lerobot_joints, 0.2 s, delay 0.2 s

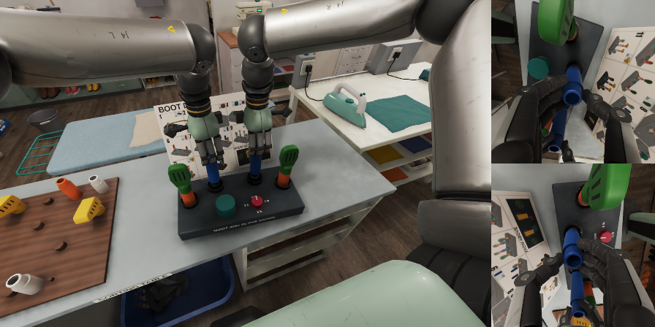R joints 128 30 -127 99 -71 30 -21, 545 -207 1071, -3 -1 -100, -99 10 3, 25, tips 0 -22 145, 23 15 146, 0 22 148, -23 15 146. L joints 120 -6 -118 71 -70 40 -7, 559 -62 1071, -4 -1 -100, 99 11 -4, 25, tips 0 21 145, 23 -17 146, 0 -21 147, -23 -17 146. Torso joints 752. Base. Camera 131 -28 1478, 64 -23 -73, -33 -94 0
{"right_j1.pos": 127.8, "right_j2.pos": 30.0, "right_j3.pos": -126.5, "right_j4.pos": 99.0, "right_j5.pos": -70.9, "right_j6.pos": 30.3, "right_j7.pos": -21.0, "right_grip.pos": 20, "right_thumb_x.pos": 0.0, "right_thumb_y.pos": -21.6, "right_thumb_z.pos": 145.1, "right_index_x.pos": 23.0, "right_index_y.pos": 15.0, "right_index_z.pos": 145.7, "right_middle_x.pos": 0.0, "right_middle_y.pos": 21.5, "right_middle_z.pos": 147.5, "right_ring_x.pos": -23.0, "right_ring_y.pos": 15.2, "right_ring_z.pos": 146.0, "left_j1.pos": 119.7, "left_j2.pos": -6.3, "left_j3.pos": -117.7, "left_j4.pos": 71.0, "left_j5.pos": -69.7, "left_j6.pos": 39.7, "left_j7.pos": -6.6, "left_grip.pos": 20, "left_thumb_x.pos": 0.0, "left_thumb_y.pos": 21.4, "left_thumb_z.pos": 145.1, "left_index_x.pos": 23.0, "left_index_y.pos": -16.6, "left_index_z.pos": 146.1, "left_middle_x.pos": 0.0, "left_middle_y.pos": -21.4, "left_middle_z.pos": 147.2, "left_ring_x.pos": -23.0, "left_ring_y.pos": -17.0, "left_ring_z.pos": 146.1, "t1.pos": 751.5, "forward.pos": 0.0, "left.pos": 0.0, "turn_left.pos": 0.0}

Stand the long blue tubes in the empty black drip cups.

{"right_j1.pos": 124.8, "right_j2.pos": 30.5, "right_j3.pos": -126.7, "right_j4.pos": 99.8, "right_j5.pos": -69.0, "right_j6.pos": 27.1, "right_j7.pos": -19.8, "right_grip.pos": 8, "right_thumb_x.pos": 0.0, "right_thumb_y.pos": -17.2, "right_thumb_z.pos": 143.5, "right_index_x.pos": 23.0, "right_index_y.pos": 13.8, "right_index_z.pos": 145.4, "right_middle_x.pos": 0.0, "right_middle_y.pos": 13.3, "right_middle_z.pos": 145.1, "right_ring_x.pos": -23.0, "right_ring_y.pos": 14.8, "right_ring_z.pos": 145.9, "left_j1.pos": 116.9, "left_j2.pos": -5.4, "left_j3.pos": -117.4, "left_j4.pos": 73.2, "left_j5.pos": -67.9, "left_j6.pos": 35.4, "left_j7.pos": -4.5, "left_grip.pos": 7, "left_thumb_x.pos": 0.0, "left_thumb_y.pos": 14.9, "left_thumb_z.pos": 143.1, "left_index_x.pos": 23.0, "left_index_y.pos": -15.1, "left_index_z.pos": 145.1, "left_middle_x.pos": 0.0, "left_middle_y.pos": -14.9, "left_middle_z.pos": 145.2, "left_ring_x.pos": -23.0, "left_ring_y.pos": -15.5, "left_ring_z.pos": 145.6, "t1.pos": 751.6, "forward.pos": 0.0, "left.pos": 0.1, "turn_left.pos": 0.0}
